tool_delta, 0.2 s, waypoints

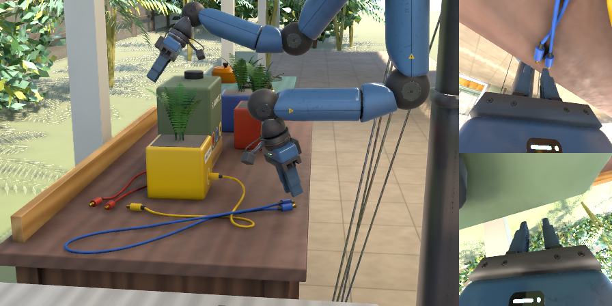R -231 280 1927, -55 80 -24, 4 -26 -96, 30. L 149 485 1470, 33 94 14, -40 0 92, 23. Base. Camera 1361, 0 26 97, 100 1 0

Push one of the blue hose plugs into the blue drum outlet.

R500500499 L487498520500500500500 B500500500
